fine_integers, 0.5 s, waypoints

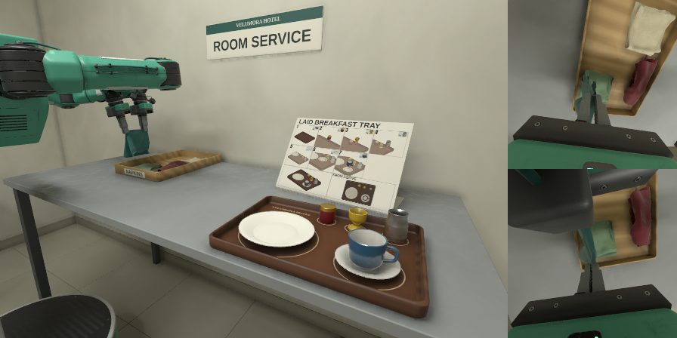R 511 30 195, 16 -12 -98, 4 -99 13, 2. L 616 34 194, -5 -14 -99, 5 -99 13, 9. Base. Camera -244 -1110 335, 83 49 -25, 51 -86 0
51073,3035,19547,30072,792,2398,225,61590,3443,19412,30050,726,-799,854,0,0,0

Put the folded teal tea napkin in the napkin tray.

64609,-7476,17521,28263,240,2180,42,75300,-7473,17189,28223,-42,-735,428,-14,15,-2
